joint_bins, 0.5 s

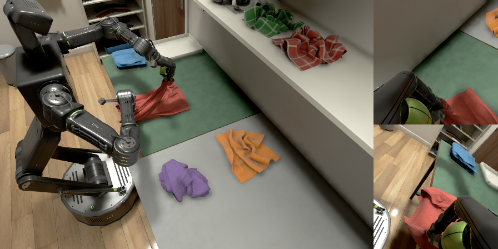R joints 72 57 -88 137 76 -52 2, 287 -88 873, -7 0 -100, 21 98 -2, 0, tips 13 41 124, 21 46 124, 5 53 127, -12 47 122, -27 49 109. L joints 94 5 -85 83 57 -85 73, 539 -79 1002, 0 1 -100, -100 8 0, 0, tips 17 -38 123, 18 -52 126, 4 -46 125, -13 -47 122, -28 -49 110. Torso joints 386. Base. Camera 201 -1016 1803, 28 59 -76, 91 -42 0

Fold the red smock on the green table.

122 116 127 131 98 125 159 1 128 128 128 128 128 128 128 128 128 128 128 128 128 128 128 128 165 128 173 131 119 142 0 128 128 128 128 128 128 128 128 128 128 128 128 128 128 128 128 128 128 128
